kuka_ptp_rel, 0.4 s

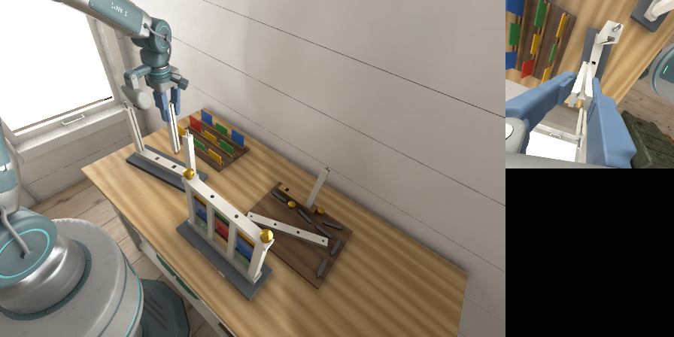R joints -15 18 108 -1 54 -80, 510 124 1011, 1 -1 -100, -100 -8 -1, 23. Torso joints 144. Base. Camera 99 -431 1500, 60 32 -73, 56 -82 11

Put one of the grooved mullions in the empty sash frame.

PTP_REL {A1 -8.41, A2 1.70, A3 1.97, A4 -0.03, A5 -3.25, A6 6.73}
GRIP(0.0)
